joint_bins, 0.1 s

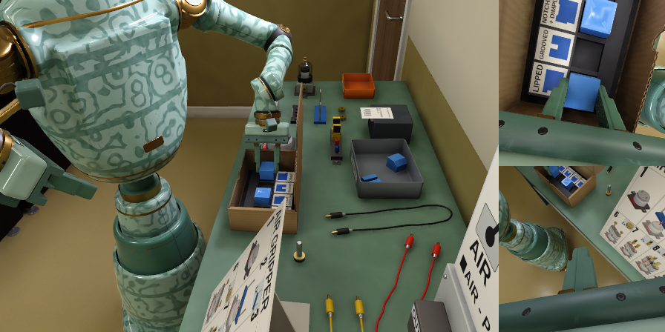R joints 66 60 -36 96 -110 122 -94, 452 -286 333, 0 62 -79, 100 1 0, 0. L joints 37 59 -62 126 -150 80 -18, 356 197 43, 18 -28 -94, -84 -55 1, 37. Torso joints 392. Base. Camera 906 -416 642, -58 57 -58, 74 67 -7

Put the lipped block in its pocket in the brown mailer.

128 128 128 128 128 128 128 0 127 128 128 127 128 126 128 62 128 128 128 128
